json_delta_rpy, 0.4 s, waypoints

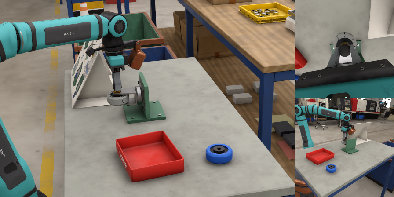R 417 177 121, 0 0 -100, 3 100 0, 31. Camera 102 -1444 763, 23 89 -39, 96 -28 -6

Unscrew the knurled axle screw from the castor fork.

{"arm": {"position": {"x": 0.5, "y": -0.9, "z": 0.0}, "rotation": {"roll": 0.0, "pitch": 0.1, "yaw": 48.0}, "grip": 0.01}}
